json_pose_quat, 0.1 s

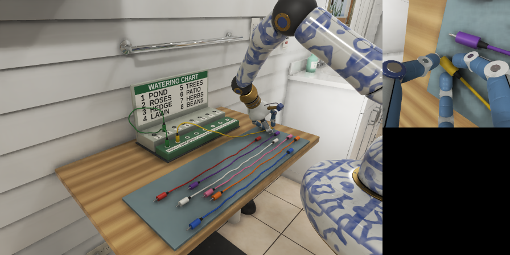R 519 -138 28, -11 -60 -79, 13 78 -61, 20, tips 0 -18 147, 16 8 147, -15 8 146. Base. Camera -53 631 446, 76 -50 -42, -56 -83 -1
{"arm": {"position": [0.519, -0.138, 0.028], "rotation": [0.031, -0.079, -0.943, 0.322], "gripper": 0.020, "thumb": [0.000, -0.018, 0.147], "index": [0.016, 0.008, 0.147], "middle": [-0.015, 0.008, 0.146]}, "base": [0.000, 0.000, 0.000]}

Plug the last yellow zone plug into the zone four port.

{"arm": {"position": [0.519, -0.139, 0.025], "thumb": [0.000, -0.018, 0.146], "index": [0.016, 0.009, 0.147], "middle": [-0.016, 0.009, 0.147]}}
